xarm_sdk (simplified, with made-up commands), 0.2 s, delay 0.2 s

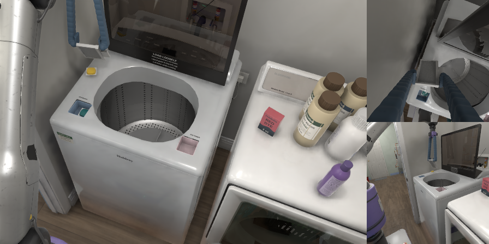R 824 144 153, -14 -2 -99, 12 -99 0, 81. Camera -91 -329 985, 61 5 -79, 20 -98 9
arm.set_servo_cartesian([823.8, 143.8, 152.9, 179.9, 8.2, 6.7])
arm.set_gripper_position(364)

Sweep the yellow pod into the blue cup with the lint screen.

arm.set_servo_cartesian([816.5, 141.8, 119.2, 179.9, 8.3, 6.7])
arm.set_gripper_position(320)
